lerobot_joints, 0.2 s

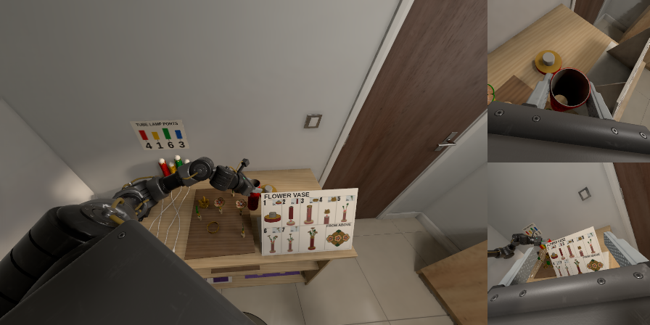R joints -5 71 12 101 -34 44 -100, 500 -427 453, 53 85 -7, 79 -52 -33, 110. L joints 25 47 -30 116 -52 -41 -100, 558 263 240, 67 -32 -67, -43 -90 0, 52. Torso joints 925. Base. Head 33 41. Camera 121 45 809, 63 41 -66, 54 -84 0
{"right_j1.pos": -5.0, "right_j2.pos": 70.7, "right_j3.pos": 11.9, "right_j4.pos": 100.6, "right_j5.pos": -34.5, "right_j6.pos": 43.9, "right_j7.pos": -100.0, "right_grip.pos": 100, "left_j1.pos": 25.0, "left_j2.pos": 46.9, "left_j3.pos": -29.7, "left_j4.pos": 116.3, "left_j5.pos": -51.7, "left_j6.pos": -40.7, "left_j7.pos": -100.2, "left_grip.pos": 47, "t1.pos": 925.4, "forward.pos": 0.0, "left.pos": 0.0, "turn_left.pos": 0.0, "pan.pos": 32.7, "tilt.pos": 41.3}

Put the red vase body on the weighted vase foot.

{"right_j1.pos": -4.8, "right_j2.pos": 70.7, "right_j3.pos": 11.6, "right_j4.pos": 100.4, "right_j5.pos": -34.4, "right_j6.pos": 43.9, "right_j7.pos": -100.0, "right_grip.pos": 100, "left_j1.pos": 26.8, "left_j2.pos": 45.6, "left_j3.pos": -30.1, "left_j4.pos": 113.4, "left_j5.pos": -51.9, "left_j6.pos": -40.1, "left_j7.pos": -101.4, "left_grip.pos": 39, "t1.pos": 925.4, "forward.pos": 0.0, "left.pos": 0.0, "turn_left.pos": 0.0, "pan.pos": 32.6, "tilt.pos": 41.3}
